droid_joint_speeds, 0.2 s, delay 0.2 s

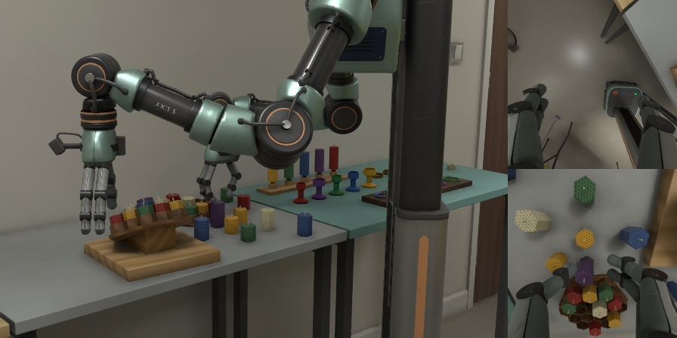R joints -13 14 112 14 -98 -35, 347 -295 101, 0 0 -100, 76 65 0, 43, tips 0 -31 146, 12 29 146, -12 29 146. L joints 20 31 93 32 -113 92, 496 411 249, 0 0 -100, 0 -100 0, 126, tips 0 75 145, 12 -74 147, -12 -74 147. Torso joints 882. Base. Camera 206 1664 608, 3 -98 -22, -100 -3 1

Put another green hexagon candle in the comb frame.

[-0.43, -0.74, 0.11, -0.71, 0.32, -0.12, 0.65, 0.000, 0.000, 0.000, 0.000, 0.004, 0.005, 0.000, 0.000, 0.000, 0.01, -0.01, -0.02, -0.01, 0.00, -0.01, 0.00, 0.000, 0.000, 0.000, 0.000, 0.000, 0.000, 0.000, 0.000, 0.000, 0.000, 0.000, 0.000, 0.00]
